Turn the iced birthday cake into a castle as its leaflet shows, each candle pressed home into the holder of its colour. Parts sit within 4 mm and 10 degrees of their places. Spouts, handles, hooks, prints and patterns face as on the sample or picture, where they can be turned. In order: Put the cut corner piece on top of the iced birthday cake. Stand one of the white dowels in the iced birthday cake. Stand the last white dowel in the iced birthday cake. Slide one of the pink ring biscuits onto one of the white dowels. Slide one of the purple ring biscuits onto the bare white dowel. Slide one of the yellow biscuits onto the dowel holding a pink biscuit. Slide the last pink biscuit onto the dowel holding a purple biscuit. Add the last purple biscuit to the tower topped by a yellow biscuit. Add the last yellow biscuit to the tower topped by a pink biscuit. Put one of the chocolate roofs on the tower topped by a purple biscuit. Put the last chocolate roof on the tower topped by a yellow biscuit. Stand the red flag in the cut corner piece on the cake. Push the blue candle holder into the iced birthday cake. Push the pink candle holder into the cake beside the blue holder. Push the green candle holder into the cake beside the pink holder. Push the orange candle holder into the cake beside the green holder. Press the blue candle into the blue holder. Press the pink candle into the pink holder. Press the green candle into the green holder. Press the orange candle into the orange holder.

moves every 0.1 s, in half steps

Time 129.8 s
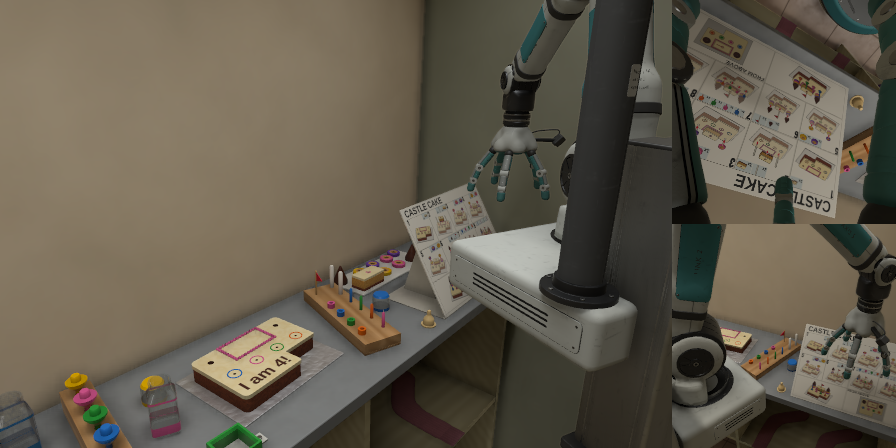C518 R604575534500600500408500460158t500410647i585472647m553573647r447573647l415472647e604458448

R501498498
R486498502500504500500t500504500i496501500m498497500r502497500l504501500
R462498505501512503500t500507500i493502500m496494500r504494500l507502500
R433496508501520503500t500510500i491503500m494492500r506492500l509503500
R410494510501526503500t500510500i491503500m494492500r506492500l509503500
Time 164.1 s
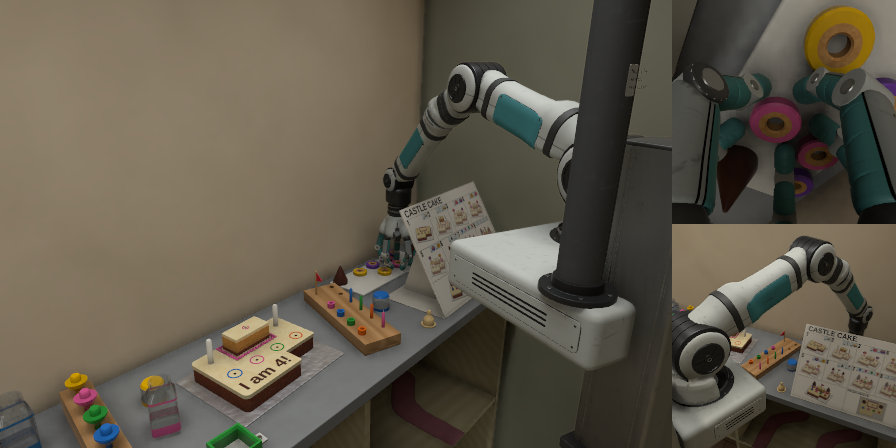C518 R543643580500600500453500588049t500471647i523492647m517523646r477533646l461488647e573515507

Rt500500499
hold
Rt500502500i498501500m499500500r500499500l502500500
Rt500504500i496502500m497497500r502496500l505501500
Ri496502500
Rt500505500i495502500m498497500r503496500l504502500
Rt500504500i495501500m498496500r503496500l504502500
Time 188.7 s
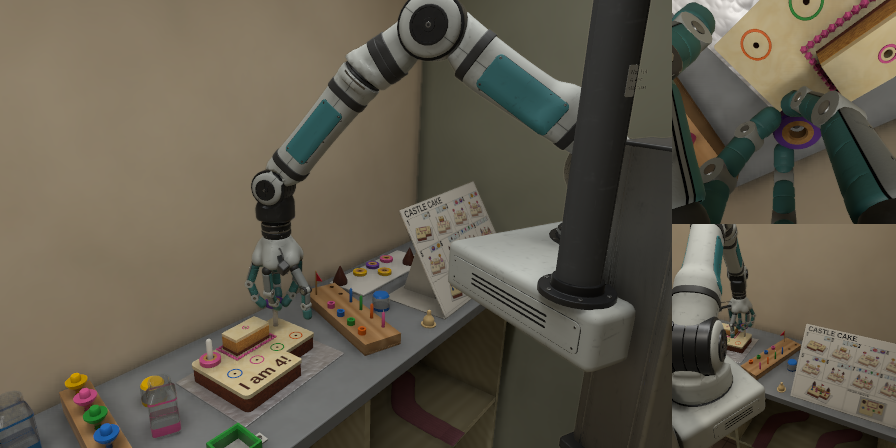C518 R469622478500600500424500565088t500421647i510497647m523530647r476532647l491496647e539489453

R503530499
R503540499
R503544499
R503542499
R503526499
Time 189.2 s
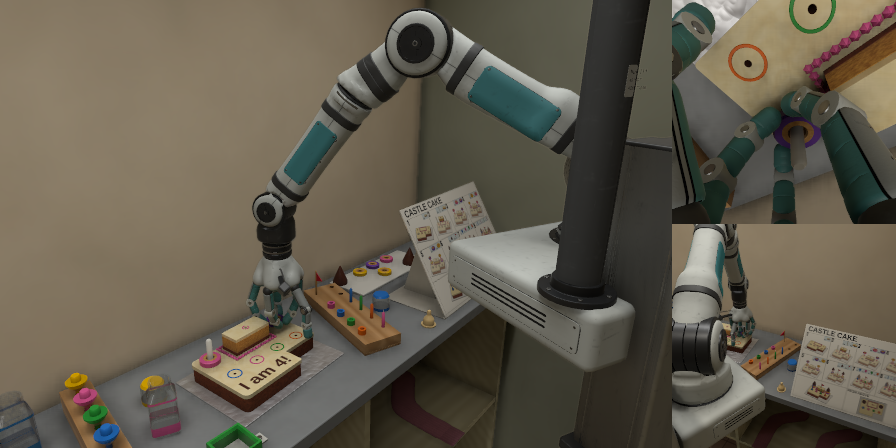C518 R469633478500600500424500565088t500421647i510497647m523530647r476532647l491496647e535495454

R503510499
R503500499
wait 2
R503498499t500498500i502499500m502503500r498503500l498499500
Rm502502500
Rt500498500i502499500l498499500
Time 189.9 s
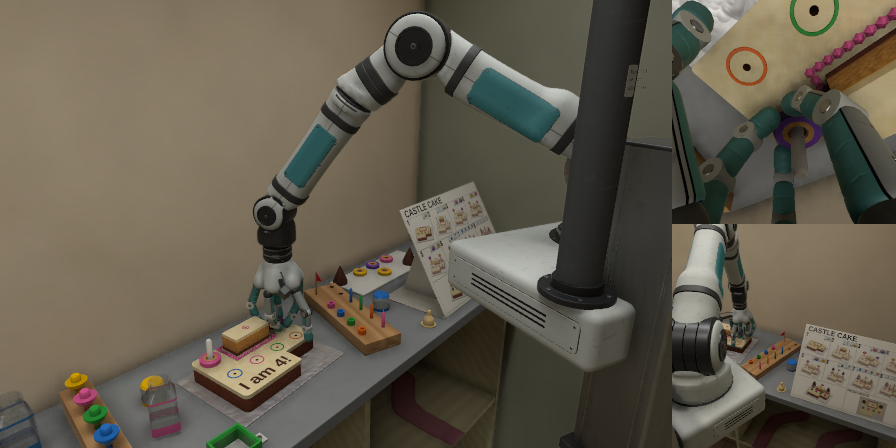C518 R469634478500600500424500565092t500419647i511496647m524532647r475534648l490496647e534496455

Rt500497500i502499500m502503500r498503500l498499500
Ri502499500m502503500r498503500l498499500
Rt500497500i502500500m502503500r498503500l498500500
Ri503500500m502503500r498503500l497500500
Ri503499501
Rr499501500l498499501
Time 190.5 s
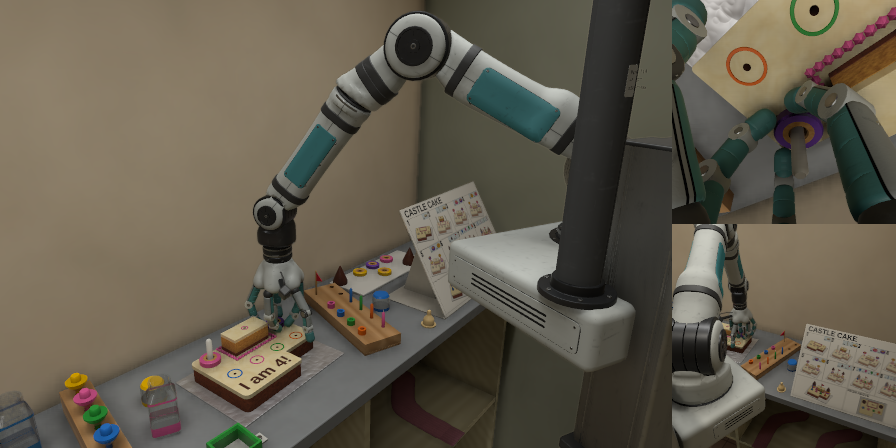C518 R469634478500600500424500565103t500415647i515495648m527536647r472539648l486495647e534496455

hold
Ri501500500
Ri502500500
R503494499t500502500
R507474504500502500500i501500500
R512452513500504500500t500502500
R527438534500508500500m500501499l499500499
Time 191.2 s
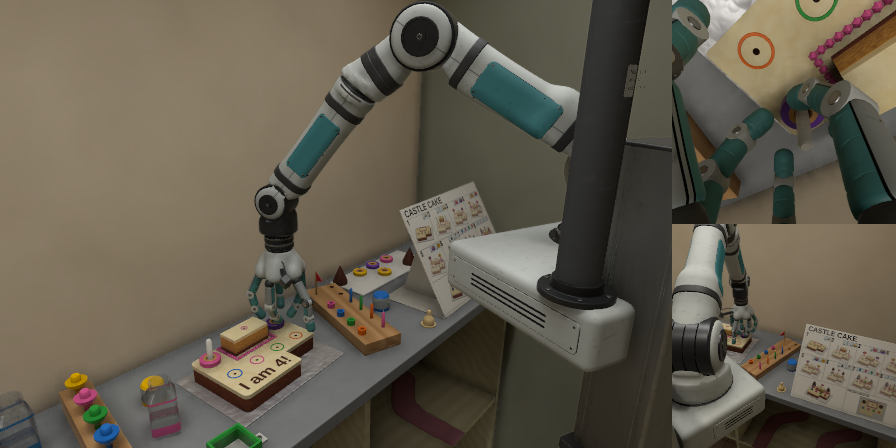C518 R470627480500600500426500567102t500417647i516495648m527536647r472539648l485494648e537493455

R543438556500508500500i500500499r500501499l498500499
R555454573500508500500i501500499
R560470580500508500500m500501500
R563482584500510500500
R563488584500510500500
